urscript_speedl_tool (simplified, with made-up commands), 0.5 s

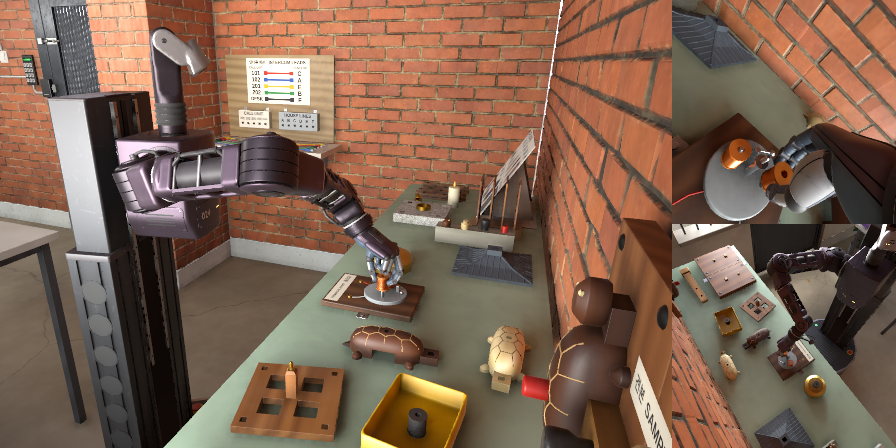R 103 439 898, 0 100 0, 94 0 -34, 19, tips 13 24 104, 20 55 105, 5 56 105, -9 35 47, -18 36 43. Base. Camera 506, 0 33 94, 100 -1 0

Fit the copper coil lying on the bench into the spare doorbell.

speedl(in_tool([0.000, 0.001, 0.025, 0.00, 0.00, 0.00]), a=5)
rq_move(241)
set_thumb([-0.002, -0.002, 0.000])
set_index([0.000, 0.000, 0.000])
set_middle([0.000, 0.000, 0.000])
set_ring([0.000, 0.000, 0.000])
set_little([0.000, 0.000, 0.000])
set_base([0.000, 0.000, 0.000])
